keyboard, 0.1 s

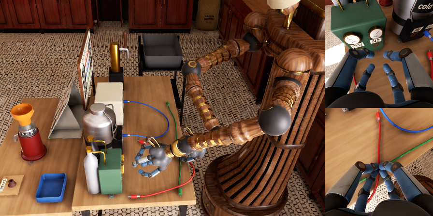R 142 1180 1192, -56 77 31, 82 45 36, 8, tips 0 -13 179, 13 0 179, 1 15 180, -14 -1 180. L -65 1112 1042, -75 65 16, -29 -54 79, 44, tips 0 31 179, 31 0 179, 0 -32 179, -31 0 179. Base. Camera 1216, 2 59 80, 100 -4 0

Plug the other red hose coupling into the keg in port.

R> d4 s6 e1 x8
